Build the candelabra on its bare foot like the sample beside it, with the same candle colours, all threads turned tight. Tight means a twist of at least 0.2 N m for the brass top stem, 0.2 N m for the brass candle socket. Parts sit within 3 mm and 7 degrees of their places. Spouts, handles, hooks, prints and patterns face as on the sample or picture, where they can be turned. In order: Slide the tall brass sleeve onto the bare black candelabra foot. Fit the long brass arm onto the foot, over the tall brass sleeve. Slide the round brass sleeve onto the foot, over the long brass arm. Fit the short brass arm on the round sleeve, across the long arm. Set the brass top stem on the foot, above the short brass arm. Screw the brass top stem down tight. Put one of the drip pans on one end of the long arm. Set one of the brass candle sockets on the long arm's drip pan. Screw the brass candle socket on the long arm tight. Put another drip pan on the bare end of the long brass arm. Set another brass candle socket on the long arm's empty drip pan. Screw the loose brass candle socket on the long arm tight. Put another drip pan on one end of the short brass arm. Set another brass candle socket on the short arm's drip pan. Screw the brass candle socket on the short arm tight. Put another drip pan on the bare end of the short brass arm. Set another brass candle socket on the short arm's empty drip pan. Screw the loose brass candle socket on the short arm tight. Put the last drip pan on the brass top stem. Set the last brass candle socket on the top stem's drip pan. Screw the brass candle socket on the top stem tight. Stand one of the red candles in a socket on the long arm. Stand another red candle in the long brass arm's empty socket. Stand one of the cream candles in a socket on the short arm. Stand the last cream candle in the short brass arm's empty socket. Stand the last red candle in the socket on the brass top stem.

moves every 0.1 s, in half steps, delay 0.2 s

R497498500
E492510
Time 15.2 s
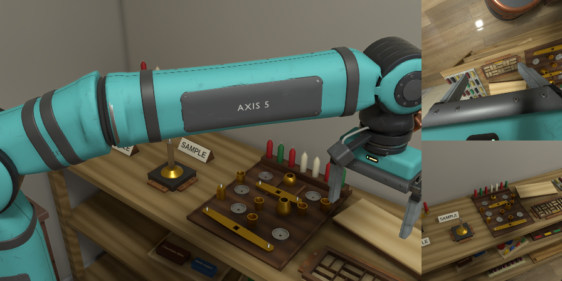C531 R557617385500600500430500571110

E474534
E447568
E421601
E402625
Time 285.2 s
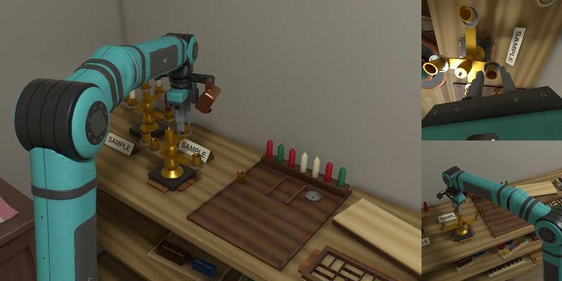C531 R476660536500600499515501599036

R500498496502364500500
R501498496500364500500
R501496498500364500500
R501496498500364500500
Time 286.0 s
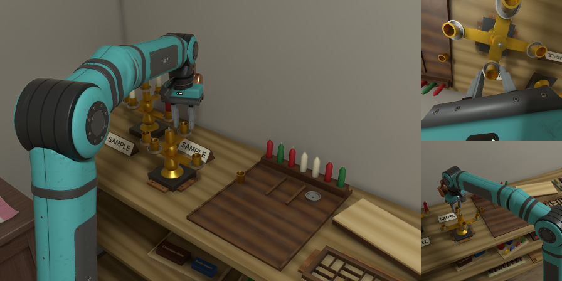C531 R476660536500600500401500515036

R498496498500364502500
R500496496500364500500
R499496497500364500500
R500498497500366500500
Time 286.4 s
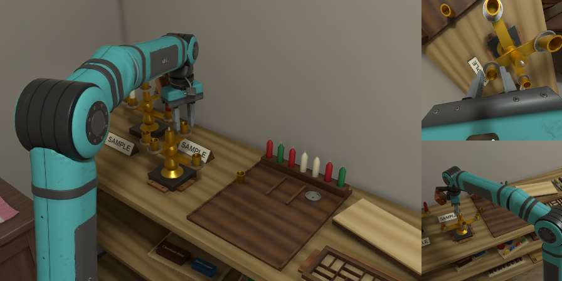C531 R476660536500600500423500437036

R501498497500366500500
R501498497500364500500
R500496498500364500500
R500496498500364500500
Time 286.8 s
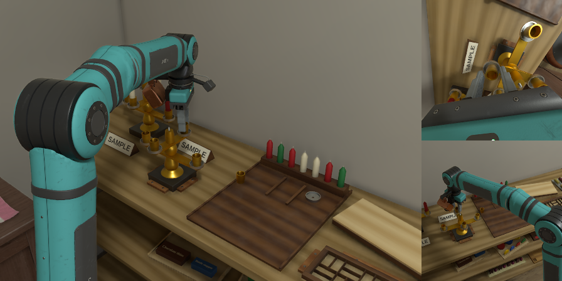C531 R476660536500600500494500400036

R501496498500364500500
R499496497500372500500
R500496497500410500500
hold
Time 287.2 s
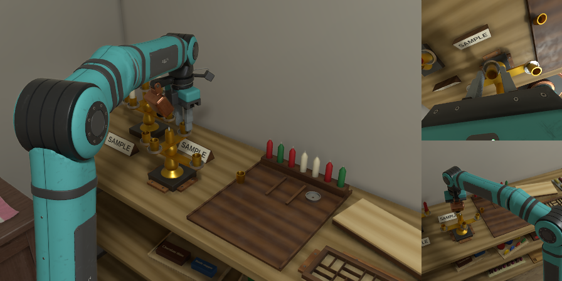C531 R476660536500600500570500429036

R501498497
R501498497500498500500
hold
hold
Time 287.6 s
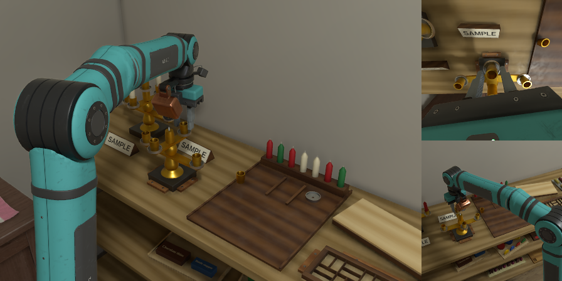C531 R476660536500600500588500452036

R499498498500546500465
R499498498500590500500
R501498497500624500500
R500498497500630500500
R500498497500630500500
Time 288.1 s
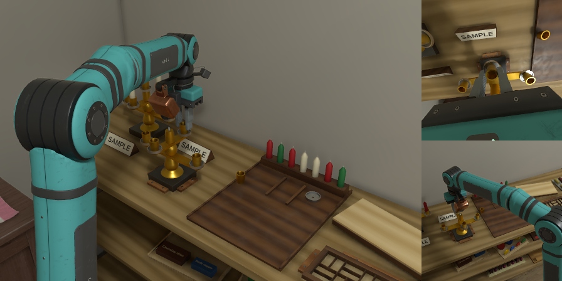C531 R476660536500600500575500434026

R499498497500630500500
R499498498500630500500
R500498498500630500500
R500498498500630500500
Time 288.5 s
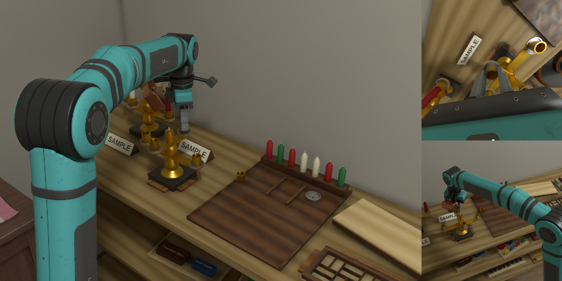C531 R476660536500600500495500400026

R499498498500632500500
R501498497500632500500
R500498497500632500500
R500498497500630500500
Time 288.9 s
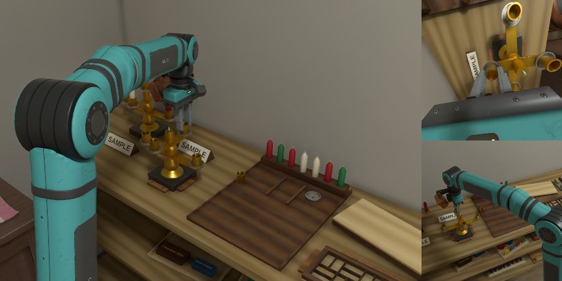C531 R476660536500600500432500427026

R499498497500630500500
R500498498500630500500
R500498498500630500500
R500498498500630500500
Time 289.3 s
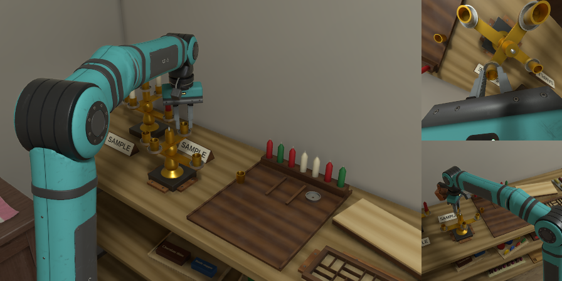C531 R476660536500600500400500498026

R499498498500632500500
R501498497500632500500
R500498497500632500500
R499498497500630500500
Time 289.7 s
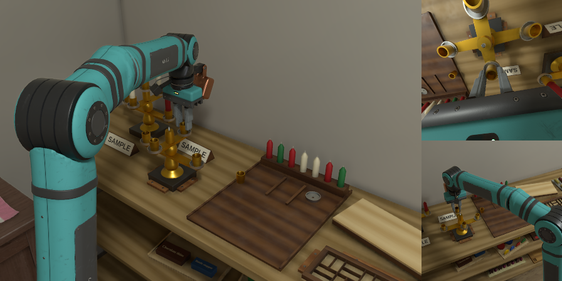C531 R476660536500600500429500570026

R501498498500630500500
R500498498500630500500
R500498498500624500500
R500498498500586500500
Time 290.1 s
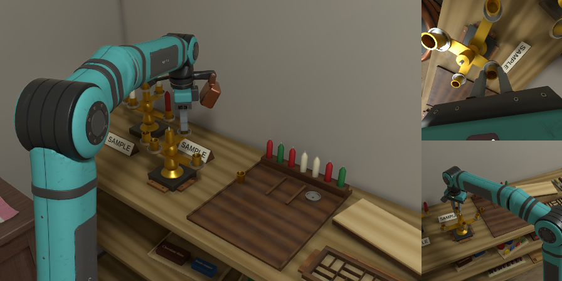C531 R476660536500600500502500600026

R499496498500544500500
hold
R501496497
hold
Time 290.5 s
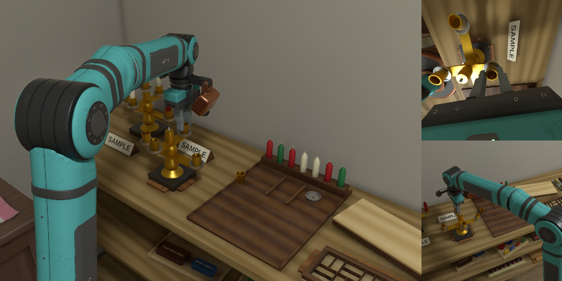C531 R476660536500600500555500583025

R501496497500508500500
R501496497500542500500
R501496497500576500500
R500496497500570500500
R500496497500540500500
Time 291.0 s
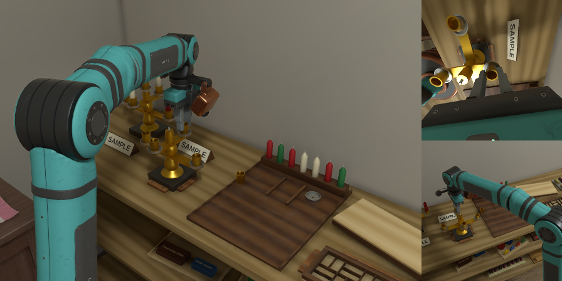C531 R476660536500600500561500579025

hold
R500498497500504500500
hold
hold
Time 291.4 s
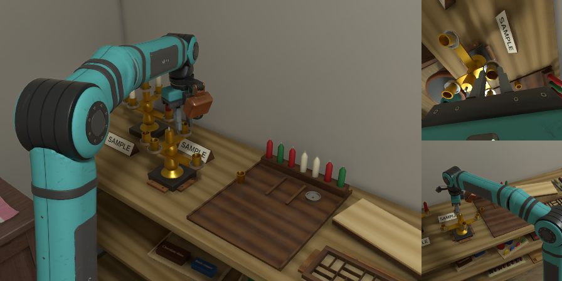C531 R476660536500600500582500557026

R499498497500542500500
R499498497500578500500
R499498497500574500500
R499498497500540500500
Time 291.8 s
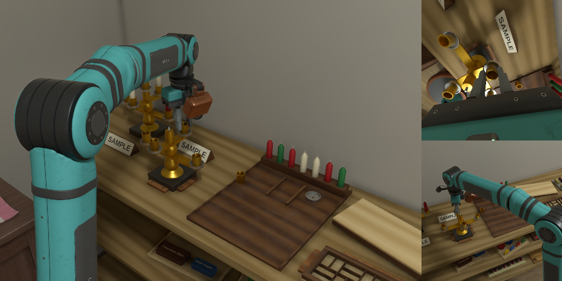C531 R476660536500600500585500553026

hold
hold
hold
R500496498500502500528
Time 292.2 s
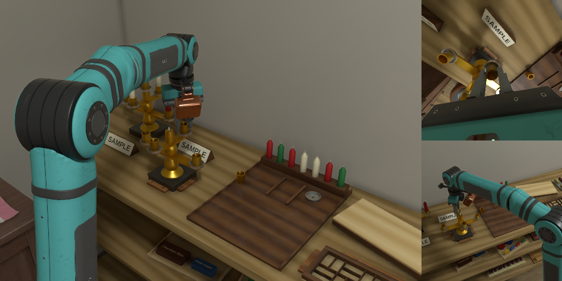C531 R476660536500600500597500524025

hold
hold
hold
hold
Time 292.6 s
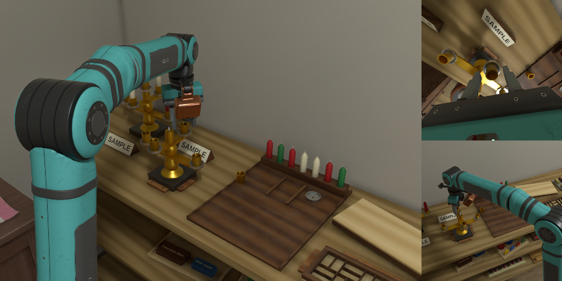C531 R476660536500600500597500523053

hold
R503486495
R512464491500496500500
R536454480498490500500
R570462465496480499500
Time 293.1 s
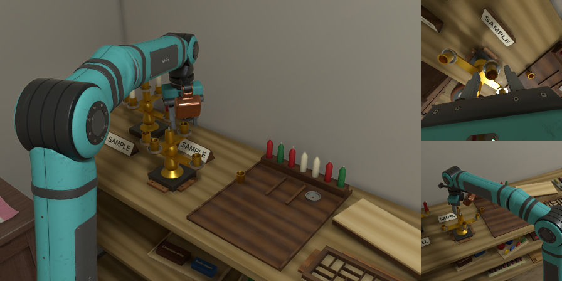C531 R476659536500600500597500523053

R599488453494472499500
R614514446494468498500
R615532442493466496500
R616542443493466495500
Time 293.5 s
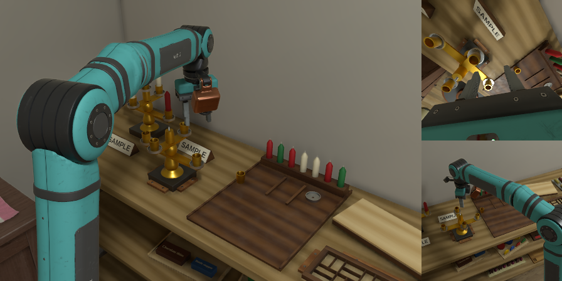C531 R489654530501600497594500535053

R616544444494466495500
R618544445494466494500
R617544444494466494500
R616544443494468494500
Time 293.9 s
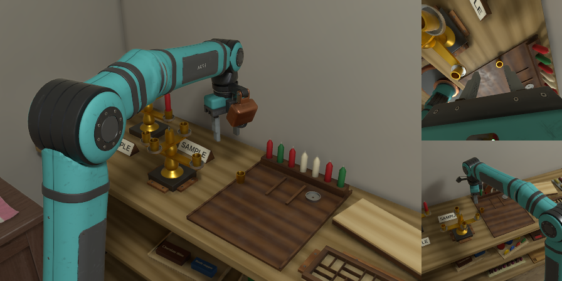C531 R512663520504600494583500556053

R618544443493468492500
R617544444494468492500
R618544445494466492500
R618544446496466493500
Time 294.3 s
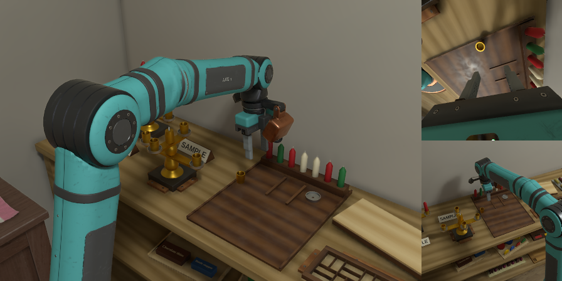C531 R530670511508599491572500569053

R616544447496466493500
R614542447497468493500
R604538453497470492500
R584532460496476493500
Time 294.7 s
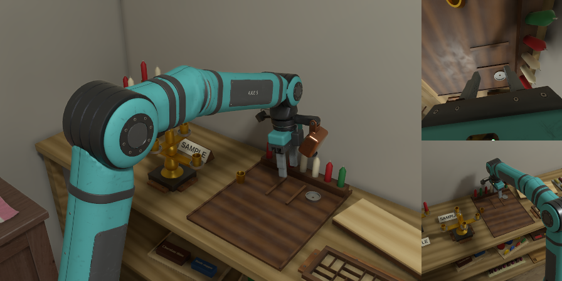C531 R551678502513599491556500583053

R555520475497484495500
R527508488
hold
hold
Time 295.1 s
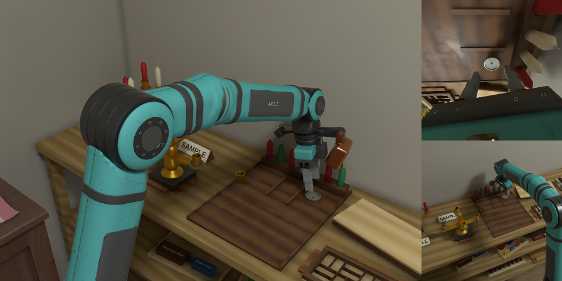C531 R565683496517598491544500590053

R497498499
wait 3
R498498501
hold
hold
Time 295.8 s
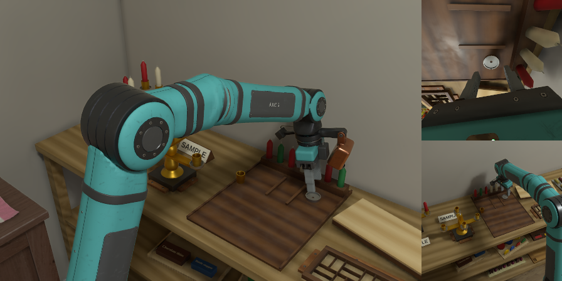C531 R565683496518598491544500590053

hold
R497512499
R497526499
R497540499
R499544498
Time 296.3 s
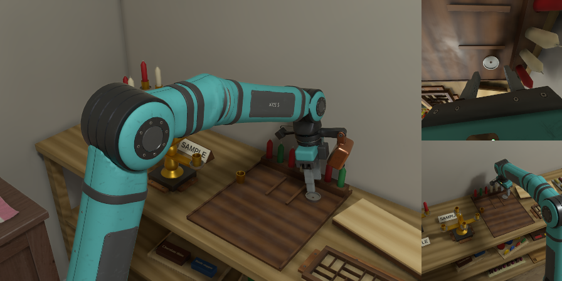C531 R565684496518598491544500590053

R499540498
R499530498
R499514498
hold
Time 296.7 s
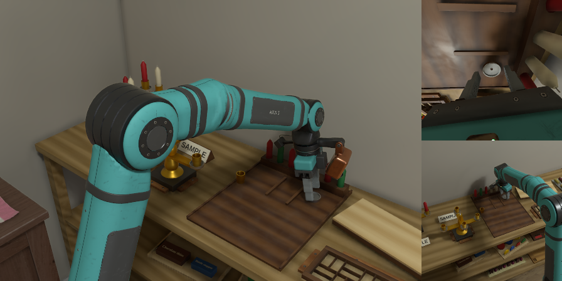C531 R565693496518598491544500590053

hold
hold
R499498498500500500460
R499498498500500500460
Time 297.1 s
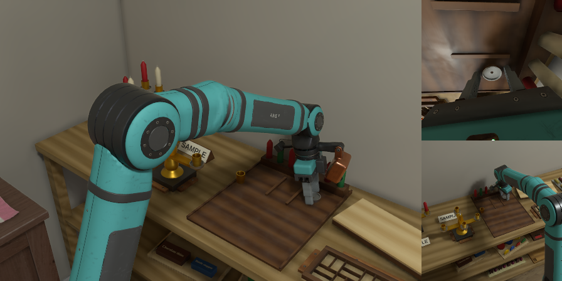C531 R565694496518598491544500590053

R499498498500500500460
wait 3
R490476503502496499500
R478452506502492499500
R447432515500482500500
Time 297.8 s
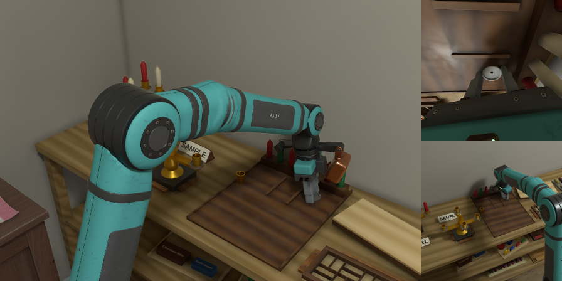C531 R565694496518598491544500590040

R417428521500472500500
R393432529500464500500
R384434533500460500500
R382436533501460502500
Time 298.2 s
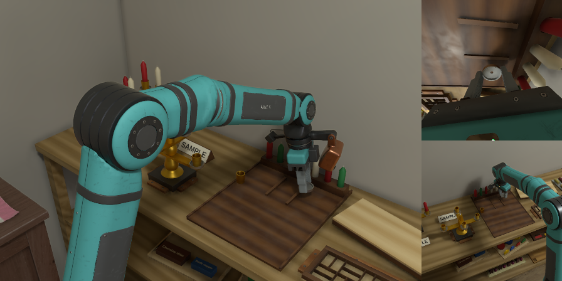C531 R558685498519598493536500593040

R384438533500460502500
R384436533500460502500
R383436534500460500500
R382438533500460500500
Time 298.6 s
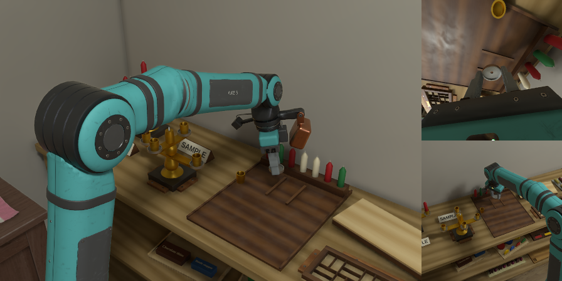C531 R535672505520598498509500600040

R382438531500460502500
R384438532500460502500
R383436533500460502500
R383436534502460500500
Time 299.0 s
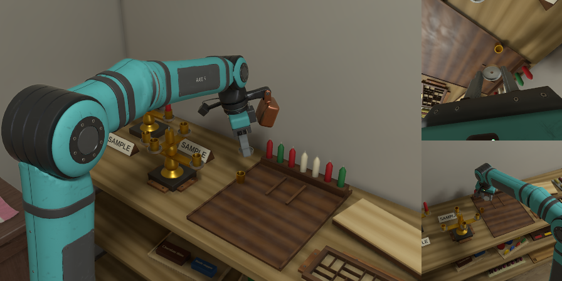C531 R516663510521598502487501599040

R382436532502460501500
R383436531501460503500
R383436533499460502500
R383436533499460502500
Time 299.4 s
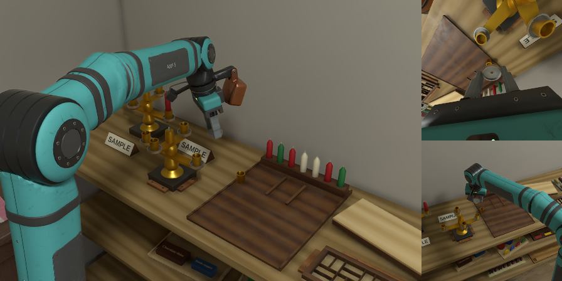C531 R496652516519598507463501593040

R387440532502462501500
R406450526502468501500
R430460519502476501500
R461480510499486502500
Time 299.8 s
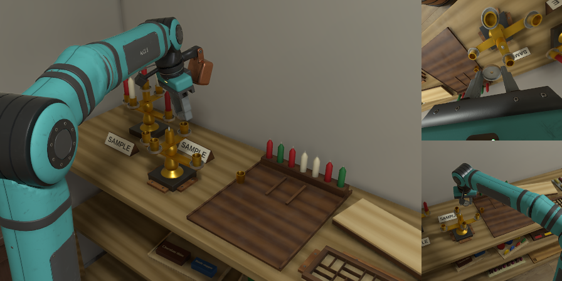C531 R475641522517598511442501581040

R483494504
hold
R500500497
hold
